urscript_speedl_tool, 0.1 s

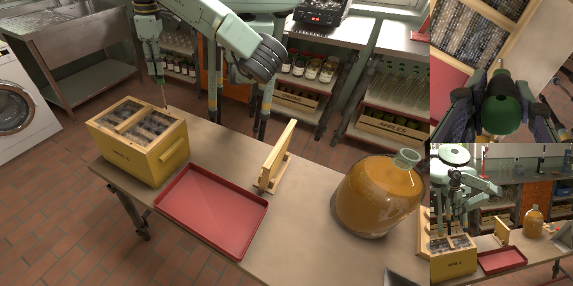R -183 309 652, -2 100 -1, 2 1 100, 31. Base. Camera 686, -1 71 71, 100 1 0

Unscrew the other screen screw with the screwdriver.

speedl(in_tool([0.000, 0.000, 0.000, 0.00, 0.00, 0.00]), a=5)
rq_move(224)
set_base([0.000, 0.000, 0.00])
